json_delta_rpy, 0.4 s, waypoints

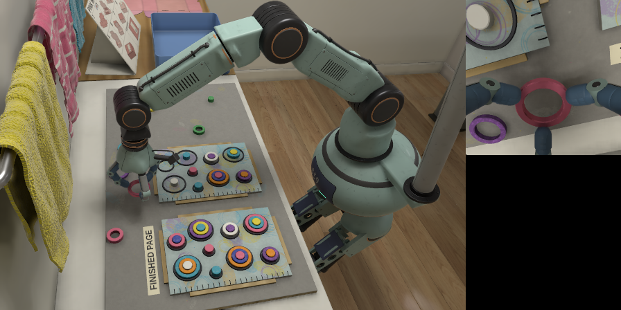R 593 7 60, 1 1 -100, 78 63 1, 48, tips 0 -32 134, 27 16 134, -28 16 133. Base. Camera 638 716 839, -28 -68 -68, -95 30 9

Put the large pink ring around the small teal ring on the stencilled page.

{"arm": {"position": {"x": -155.9, "y": -56.9, "z": 3.5}, "rotation": {"roll": 0.0, "pitch": 0.4, "yaw": -0.1}, "grip": 0.23, "thumb": {"thumb_x": 0.0, "thumb_y": 3.7, "thumb_z": -1.8}, "index": {"index_x": -4.7, "index_y": -2.6, "index_z": -2.0}, "middle": {"middle_x": 5.2, "middle_y": -2.9, "middle_z": -2.6}}, "base": {"forward": -0.1, "left": 0.0, "turn_left": 0.0}}
